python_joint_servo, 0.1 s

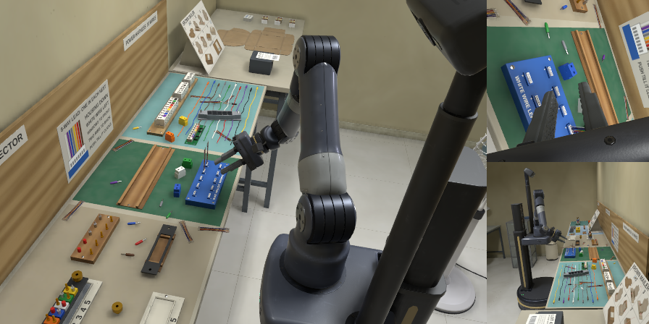R joints 72 47 100 68 64 -37, 357 -320 122, 78 29 -55, 59 -6 81, 27. Torso joints 516. Base. Camera 175 737 922, 9 -80 -59, -98 -16 8
arm.servo_j([1.262, 0.816, 1.749, 1.194, 1.114, -0.654])
arm.gripper.move(0.027)
torso.move(0.516)
base.move(0.000, 0.000, 0.000)

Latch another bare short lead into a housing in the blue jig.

arm.servo_j([1.208, 0.775, 1.745, 1.064, 1.110, -0.921])
arm.gripper.move(0.031)
